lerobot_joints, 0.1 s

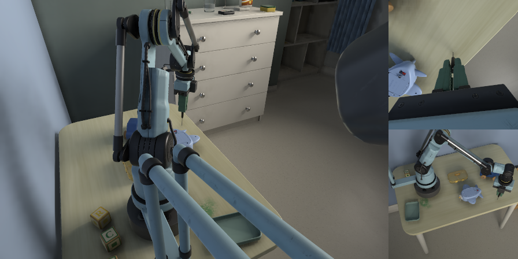R joints -56 28 122 5 90 96, 226 365 84, -7 6 -100, 64 77 0, 9. Camera -97 -412 526, 36 76 -54, 90 -44 -1
{"j1.pos": -55.6, "j2.pos": 27.7, "j3.pos": 122.5, "j4.pos": 5.2, "j5.pos": 89.5, "j6.pos": 95.6, "grip.pos": 10}

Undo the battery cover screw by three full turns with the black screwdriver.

{"j1.pos": -55.8, "j2.pos": 28.0, "j3.pos": 122.8, "j4.pos": 5.0, "j5.pos": 89.6, "j6.pos": 95.7, "grip.pos": 8}
